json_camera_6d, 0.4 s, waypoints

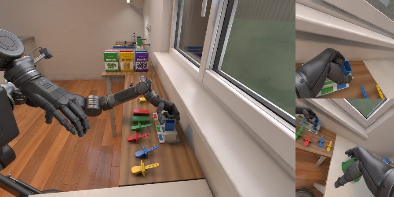R -226 70 434, -2 87 49, 98 12 -17, 96, tips 15 -12 123, 21 106 124, 4 106 125, -13 107 122, -28 104 102. L 102 108 718, 9 88 -47, -99 5 -11, 38, tips 15 -10 124, 15 -84 125, 6 -43 74, -10 -41 66, -22 -39 60. Camera 539, 2 -87 -49
{"right": {"position": [-0.226, 0.070, 0.434], "rotation": [0.212, -0.472, 0.856, 0.977, 0.123, -0.174], "gripper": 0.096, "thumb": [0.015, -0.012, 0.123], "index": [0.021, 0.106, 0.124], "middle": [0.004, 0.106, 0.125], "ring": [-0.013, 0.107, 0.122], "little": [-0.028, 0.104, 0.102]}, "left": {"position": [0.102, 0.108, 0.718], "rotation": [0.076, -0.473, -0.878, -0.993, 0.046, -0.111], "gripper": 0.038, "thumb": [0.015, -0.010, 0.124], "index": [0.015, -0.084, 0.125], "middle": [0.006, -0.043, 0.074], "ring": [-0.010, -0.041, 0.066], "little": [-0.022, -0.039, 0.060]}}

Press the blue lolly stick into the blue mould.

{"right": {"position": [-0.226, 0.070, 0.434], "rotation": [0.212, -0.471, 0.856, 0.977, 0.123, -0.174], "gripper": 0.096, "thumb": [0.015, -0.012, 0.123], "index": [0.021, 0.106, 0.124], "middle": [0.004, 0.106, 0.125], "ring": [-0.013, 0.107, 0.122], "little": [-0.028, 0.104, 0.102]}, "left": {"position": [0.071, 0.079, 0.691], "rotation": [0.010, -0.331, -0.943, -1.000, -0.023, -0.003], "gripper": 0.028, "thumb": [0.015, -0.019, 0.124], "index": [0.015, -0.076, 0.125], "middle": [0.006, -0.043, 0.074], "ring": [-0.010, -0.041, 0.066], "little": [-0.022, -0.039, 0.060]}}
